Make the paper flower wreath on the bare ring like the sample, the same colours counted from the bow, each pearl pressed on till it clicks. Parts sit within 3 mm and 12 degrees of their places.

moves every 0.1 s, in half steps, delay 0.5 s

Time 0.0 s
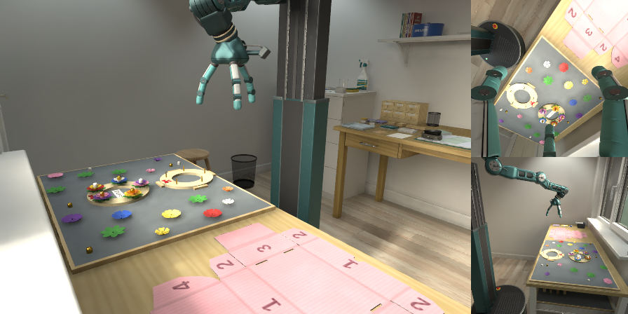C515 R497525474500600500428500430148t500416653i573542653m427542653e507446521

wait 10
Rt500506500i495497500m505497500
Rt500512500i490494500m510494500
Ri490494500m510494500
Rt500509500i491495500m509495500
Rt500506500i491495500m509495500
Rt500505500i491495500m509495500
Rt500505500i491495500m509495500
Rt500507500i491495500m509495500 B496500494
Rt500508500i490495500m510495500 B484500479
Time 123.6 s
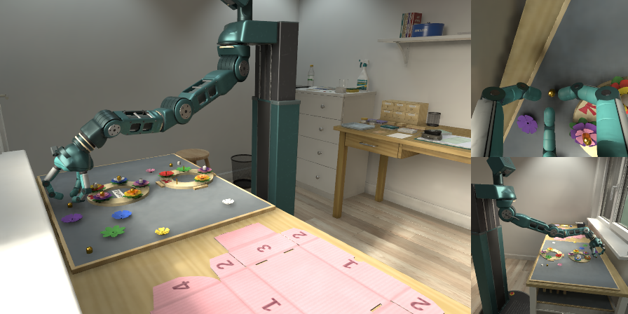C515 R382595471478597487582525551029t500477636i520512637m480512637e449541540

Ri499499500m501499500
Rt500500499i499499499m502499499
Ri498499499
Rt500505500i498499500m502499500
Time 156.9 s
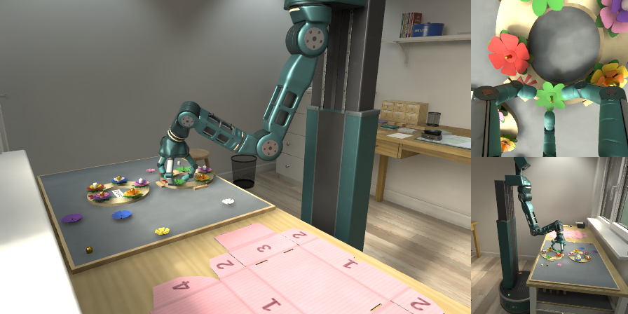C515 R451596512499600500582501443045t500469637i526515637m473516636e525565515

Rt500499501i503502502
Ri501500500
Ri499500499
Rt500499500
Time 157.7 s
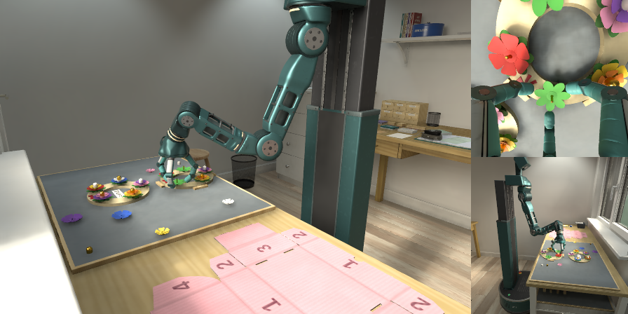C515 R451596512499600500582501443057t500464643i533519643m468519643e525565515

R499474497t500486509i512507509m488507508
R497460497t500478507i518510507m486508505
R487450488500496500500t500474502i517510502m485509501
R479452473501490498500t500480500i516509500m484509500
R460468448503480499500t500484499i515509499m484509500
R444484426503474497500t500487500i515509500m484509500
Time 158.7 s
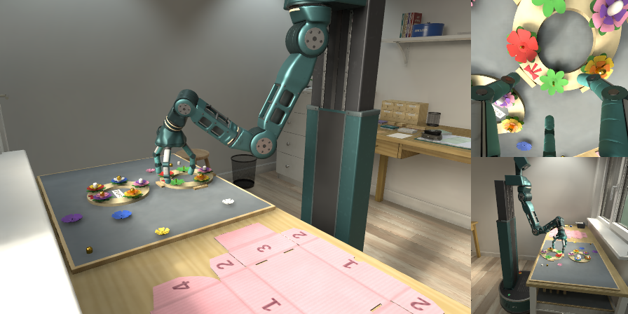C515 R449586509500600500584501446109t500434653i554531653m447530653e519562513

R442436423503472499500
R440438423501474496500
R440438423501474496500
R440438423501472496500
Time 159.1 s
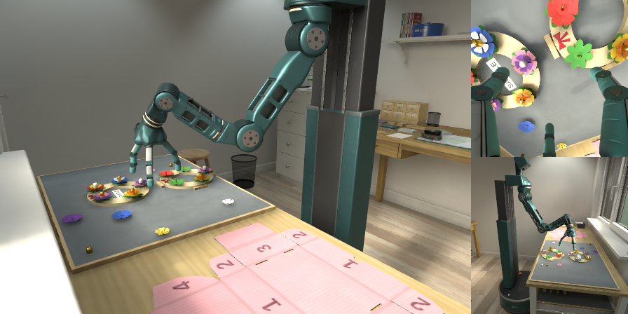C515 R436581493502600503593499463148t500418653i571541653m429541653e507554504

R442440423501474498500
R445442428501476498500
R454452440501480498500
R466462456501484498500
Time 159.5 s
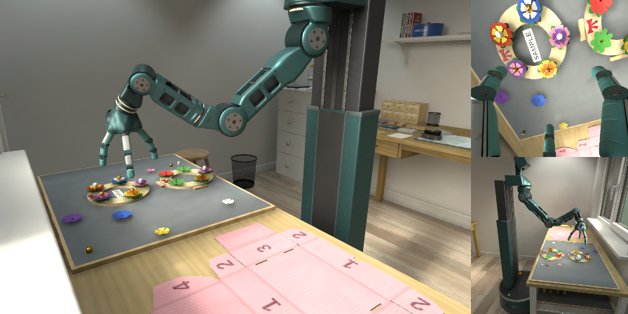C515 R424568477504600506598498482148t500416653i572542653m428542653e493539494

R481480475500490500500
hold
hold
hold
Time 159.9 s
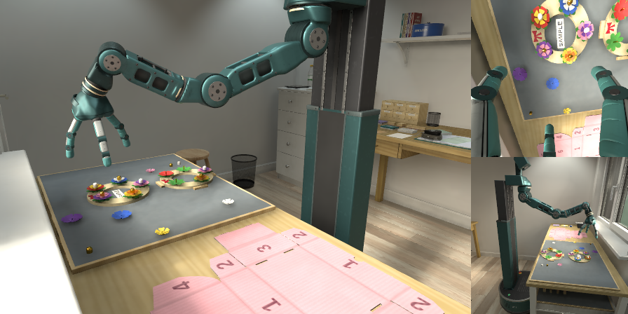C515 R412555461505600508600495501148t500416653i572542653m428542653e483516485

hold
hold
R500502500
R500510500e500512500
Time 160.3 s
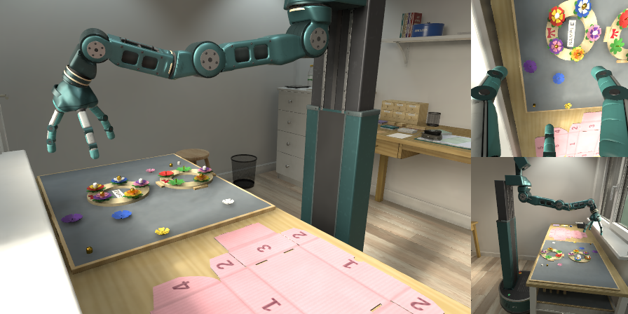C515 R407550455506599509599494509148t500416653i572542653m428542653e480499482

R500524500e500528500
R500538500e500540500
R500548500e500546500
R500556500e502550501
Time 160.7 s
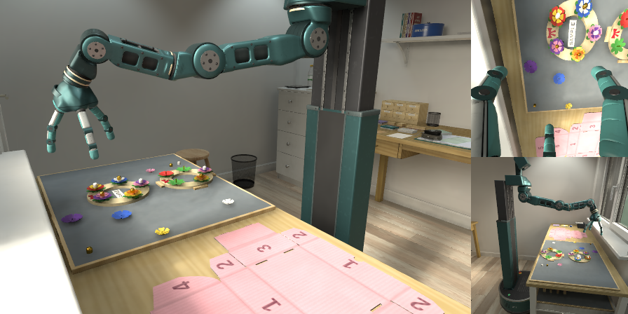C515 R407550455505599509599494509148t500416653i572542653m428542653e480500482

R500556500e502550501
R500550500e500548500
R500546500e500546500
R500546500e500548500
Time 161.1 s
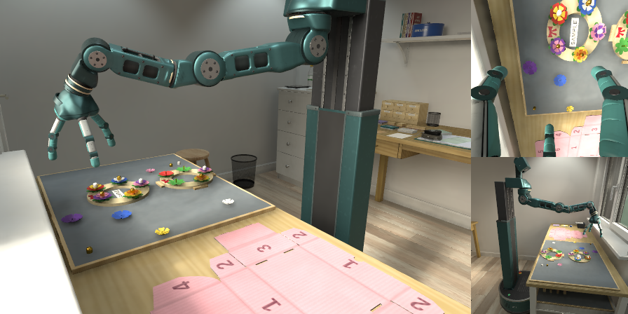C515 R407556455505599509599494509148t500416653i572542653m428542653e480505482

R500544500e500546500
R500548500e500548500
R500546500e500548500
R500546500e500548500
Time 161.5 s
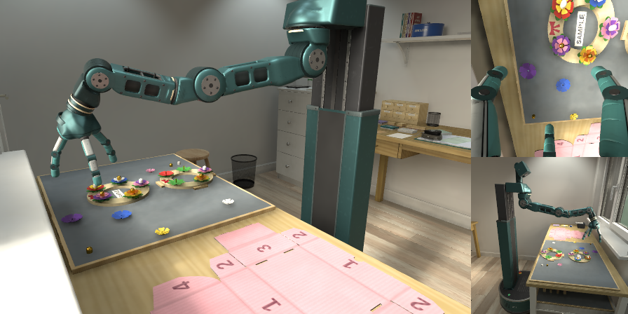C515 R407567455505599509599494509148t500416653i572542653m428542653e480515482

R500544500e500546500
R500540500e500546500
R500530500e500540500
R500516500
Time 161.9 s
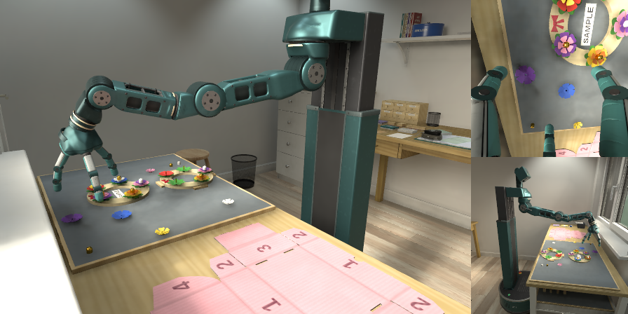C515 R407577455505599509599494509148t500416653i572542653m428542653e480525482

hold
hold
hold
hold
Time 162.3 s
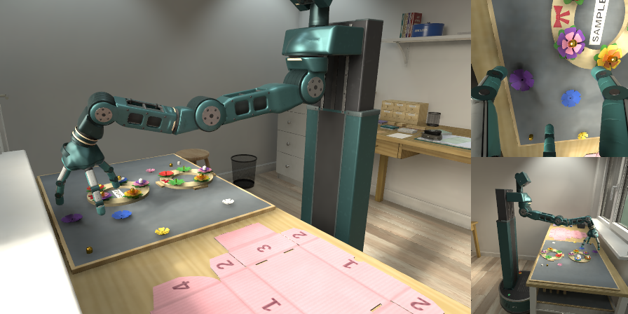C515 R407586455505599509599494509148t500416653i572542653m428542653e480535482

hold
R500512500
R500524500
R500530500
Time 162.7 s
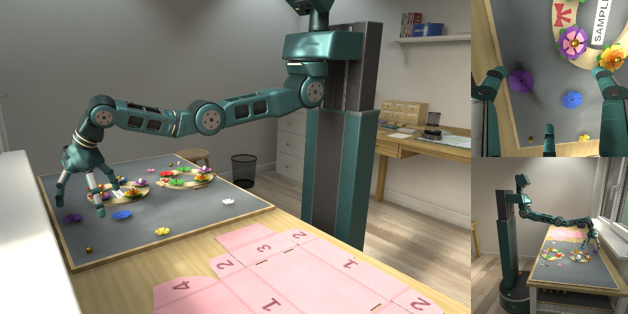C515 R407587455505599509599494509148t500416653i572542653m428542653e480537482

R498530499
R498524499
R500514500
R509508497
R519502491
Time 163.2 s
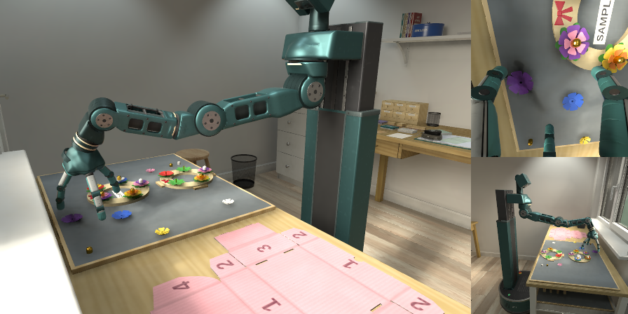C515 R407590455505599509599494509148t500416653i572542653m428542653e480538482

R525502487
R527500487
R527500487
R527500487
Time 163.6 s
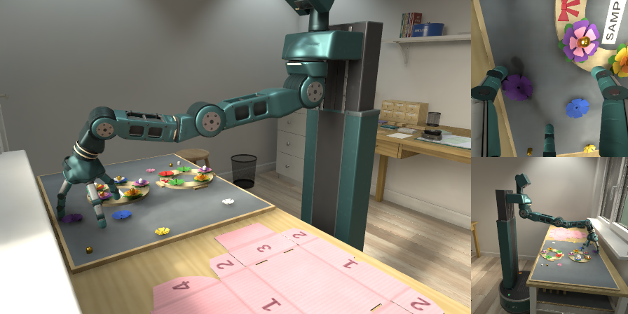C515 R407595455505599509599494509148t500416653i572542653m428542653e480539482

R526500489
R526500489
R526500489
R524502489
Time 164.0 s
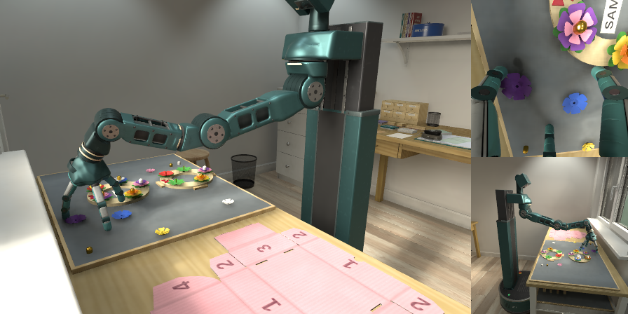C515 R411595453505599509599494509148t500416653i572542653m428542653e483548481

R514500494
R505498497
R497488501
R495480503
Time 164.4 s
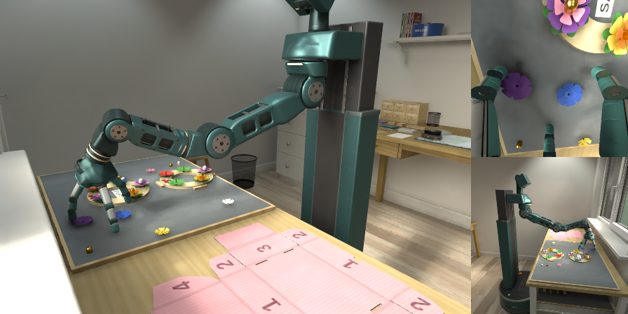C515 R417595451505599509599494509148t500416653i572542653m428542653e486554480

R497482503
hold
hold
hold
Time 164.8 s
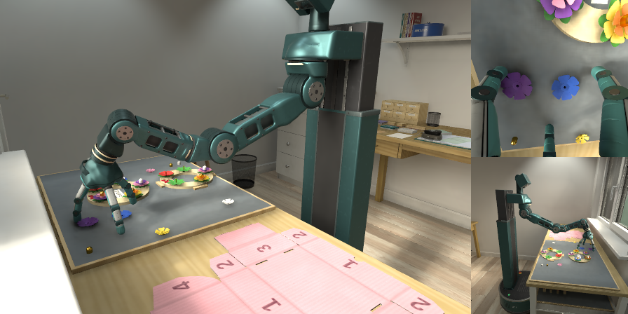C515 R420595449505599509599494509148t500416653i572542653m428542653e488557479

R476494490495496503500t500503500i498499500m502499500
R453490481490492505500t500508500i493496500m507496500
R440490479486488506500t500512500i491495500m510494500
R441496480486488506500t500510500i491495500m510494500
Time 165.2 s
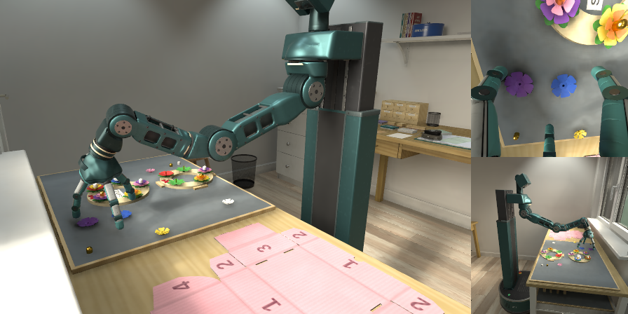C515 R420592449505599509599494509148t500416653i572542653m428542653e487555479

R462498486t500508499i491495499m509495499
R485500493497498503500t500505499i491495499m509495499
Rt500505500i491495500m510494500
R501500498t500506500i490494500m511494500
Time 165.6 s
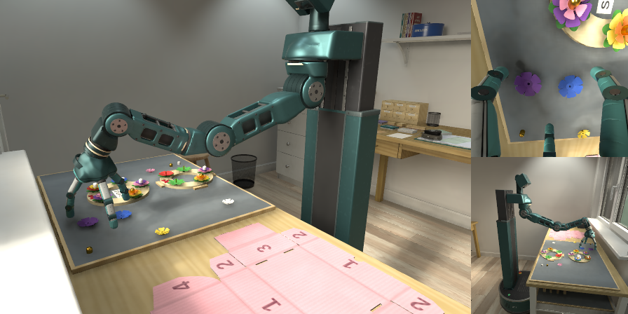C515 R415591448503600506599496512144t500420653i570540653m430540653e485550479

Rt500507500i489494500m511494500
Rt500508500i490494500m511494500
Rt500508500i490494500m511494499
Rt500508500i490494496m510494494
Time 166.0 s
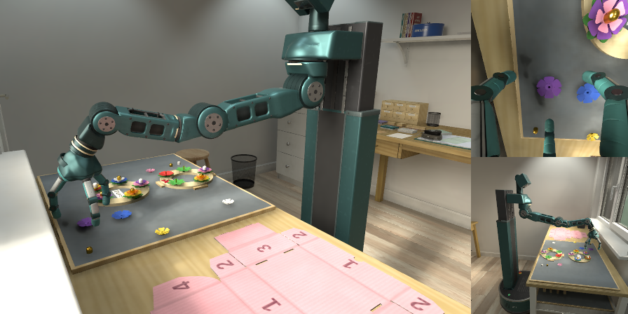C515 R407590445501600500599499517117t500432652i558533653m443533652e481539480

Rt500508500i490494492m510494490
Rt500509500i490494488m505497493
Rt500511497i495497493m504498493
Rt500512493i496498494m503498495
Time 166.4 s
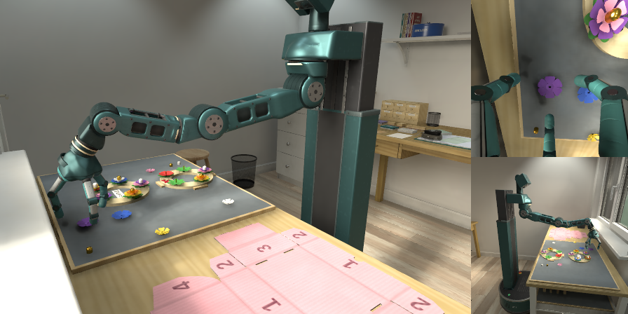C515 R407590444500600500599500517094t500439652i546527652m455526652e481540480

Rt500512489
Rt500506494
Rt500504494
R500504500t500502498i499500499m501499499
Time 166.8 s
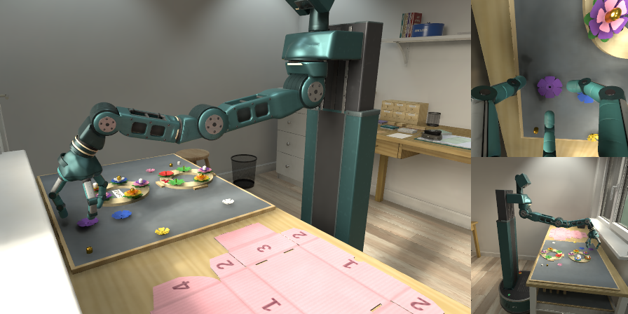C515 R407590444500600500599500517068t500449652i533519645m467519644e481540480

R500518500t500500502i498499499m502499499
R500532500t500499501i501500500m499500500
R502532501t500501499i500500499m500500501
R500526500t500501496i501501500m499501500
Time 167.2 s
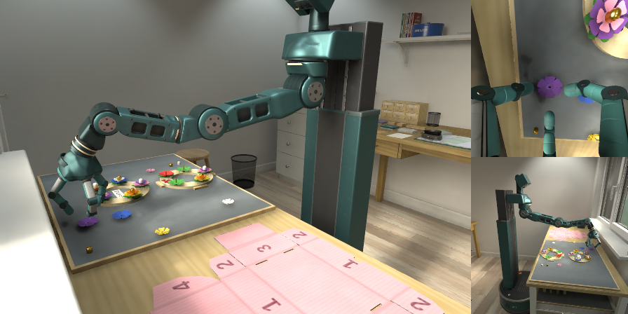C515 R407590444500600500599500517053t500464643i529517640m470517639e481540480

R500520500t500501497m499500500
R500514500
hold
R500502500
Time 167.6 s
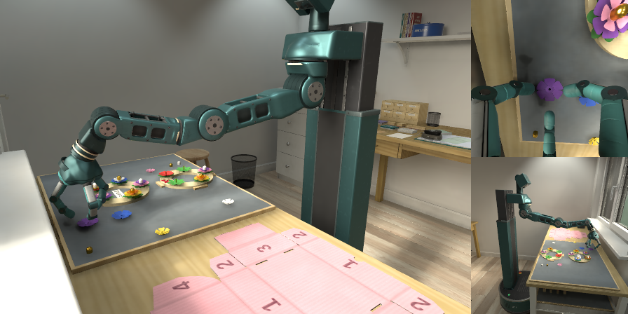C515 R407594444500600500599500517051t500464643i529516639m472516639e481541480

hold
hold
R500502500t500503497i497498498m503498498
Rt500509497i492496498m508495498
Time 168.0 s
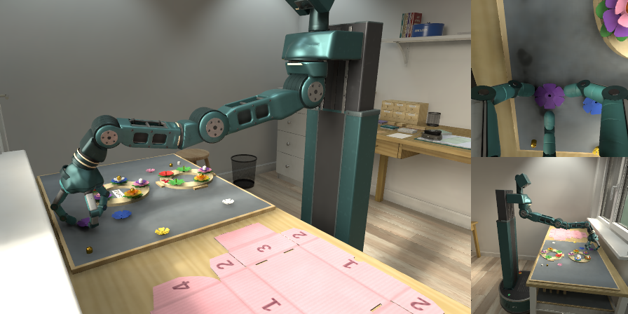C515 R407598445500600500599500517052t500465639i529517639m470517639e482542480

R500502500t500501500i498499499m502499499
Rt500499501
R500504500500498500500
Rt500502498i499499498m501499498
R499498502
R499496502
